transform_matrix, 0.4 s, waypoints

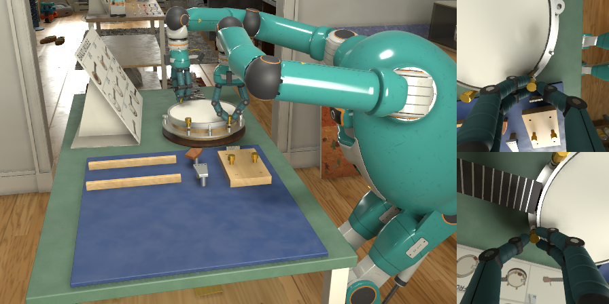R 597 -245 88, 0 1 -100, -40 92 0, 8, tips 0 -13 145, 12 12 146, -12 12 146. L 460 -53 87, 0 0 -100, -99 16 0, 8, tips 0 14 145, 12 -12 145, -12 -11 146. Base. Camera 601 1279 568, -9 -91 -41, -99 10 0
right matrix: -0.917 -0.398 0.000 0.597 -0.398 0.917 0.006 -0.245 -0.003 0.005 -1.000 0.088; gripper: 0.008; thumb: 0.000 -0.013 0.145; index: 0.012 0.012 0.146; middle: -0.012 0.012 0.146
left matrix: -0.158 -0.987 -0.004 0.460 -0.987 0.158 0.003 -0.053 -0.003 0.004 -1.000 0.087; gripper: 0.008; thumb: 0.000 0.014 0.145; index: 0.012 -0.012 0.145; middle: -0.012 -0.011 0.146
base: 0.000 0.000 0.000

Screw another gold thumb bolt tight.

right matrix: -0.944 0.330 0.004 0.595 0.330 0.944 0.003 -0.245 -0.003 0.004 -1.000 0.089; gripper: 0.010; thumb: 0.000 -0.015 0.145; index: 0.012 0.013 0.146; middle: -0.012 0.014 0.147
left matrix: -0.786 -0.619 0.000 0.460 -0.619 0.786 0.005 -0.052 -0.003 0.004 -1.000 0.088; gripper: 0.010; thumb: 0.000 0.015 0.145; index: 0.012 -0.014 0.145; middle: -0.012 -0.013 0.146
